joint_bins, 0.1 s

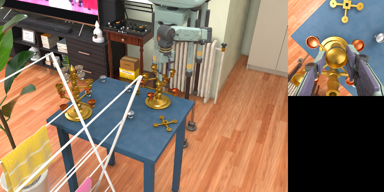R joints -68 109 74 85 71 106 -72, 713 201 230, 1 0 -100, 77 -64 0, 39. Torso joints 616. Base. Camera 2012 763 1044, -73 -39 -56, -47 88 0

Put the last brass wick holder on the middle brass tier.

128 127 129 129 129 127 128 64 128 128 128 128
